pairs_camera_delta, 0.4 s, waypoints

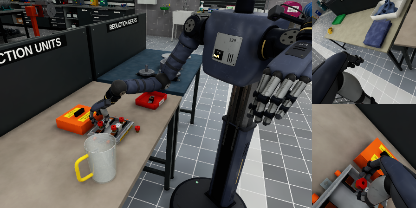R -278 94 1063, -2 87 48, -99 -10 13, 30, tips 14 24 124, 23 69 125, 6 69 125, -10 42 58, -22 41 52. L 240 4 448, -2 88 48, 82 -26 51, 96, tips 15 12 123, 21 -106 124, 4 -106 125, -13 -107 122, -28 -104 102. Base. Camera 659, 2 -88 -48

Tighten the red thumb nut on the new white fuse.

R: position x=+1 y=+0 z=-1 rotation rx=+1.0 ry=-44.6 rz=-24.6 grip=+2 thumb thumb_x=+0 thumb_y=+0 thumb_z=+0 index index_x=+0 index_y=+1 index_z=+0 middle middle_x=+0 middle_y=+0 middle_z=+0 ring ring_x=+0 ring_y=-1 ring_z=+6 little little_x=+0 little_y=-1 little_z=+5 | L: position x=+0 y=+0 z=+0 rotation rx=-0.1 ry=+0.0 rz=+0.0 | base forward=+0 left=+0 turn_left=+0.0
